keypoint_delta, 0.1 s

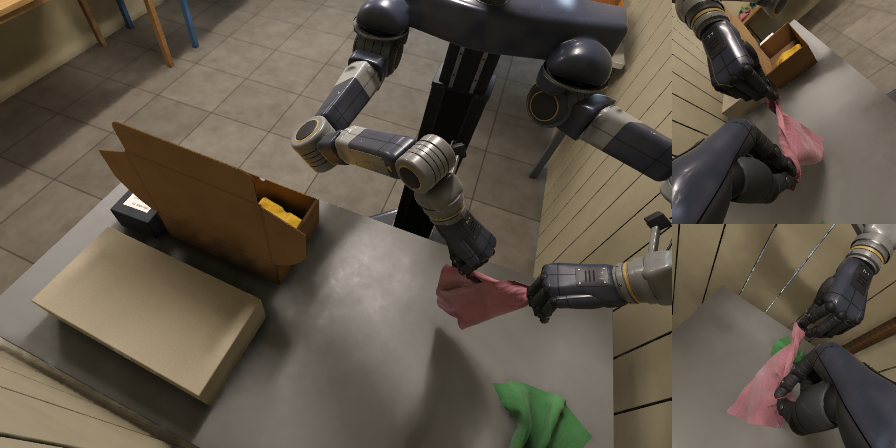R 253 598 353, 0 100 0, 86 -1 -51, 0, tips 10 44 121, 18 53 124, 6 45 62, -10 43 56, -22 42 51. L 389 600 277, 0 100 0, 95 0 -33, 0, tips 12 -44 124, 21 -49 125, 5 -52 128, -13 -47 122, -28 -49 109. Base. Camera 1642, 3 81 59, 100 -4 0

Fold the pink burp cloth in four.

R471501486500499501500499501t509527486i505471483m500500500r500500500l500500500 L475501489500499500500499500t507465480i498521490m500515492r500500500l500499500 B500500500
